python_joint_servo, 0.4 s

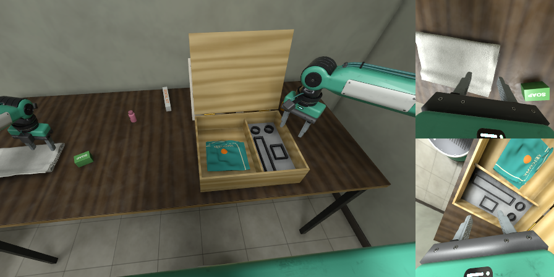R joints 90 61 -95 105 88 -85 -87, 563 -347 213, 0 0 -100, 76 65 0, 59. L joints 78 52 -99 52 83 -71 3, 681 620 80, 1 20 -98, -1 -98 -20, 60. Torso joints 697. Base. Head -6 49. Camera 134 -7 685, 65 -7 -75, -10 -100 0
right.servo_j([1.565, 1.068, -1.651, 1.839, 1.544, -1.487, -1.510])
right.gripper.move(0.059)
left.servo_j([1.368, 0.915, -1.720, 0.910, 1.454, -1.244, 0.048])
left.gripper.move(0.060)
torso.move(0.697)
base.move(0.000, 0.000, 0.000)
head.move(-0.099, 0.848)

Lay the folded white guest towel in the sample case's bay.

right.servo_j([1.564, 1.068, -1.651, 1.838, 1.544, -1.486, -1.512])
left.servo_j([1.358, 0.910, -1.719, 0.906, 1.453, -1.238, 0.055])
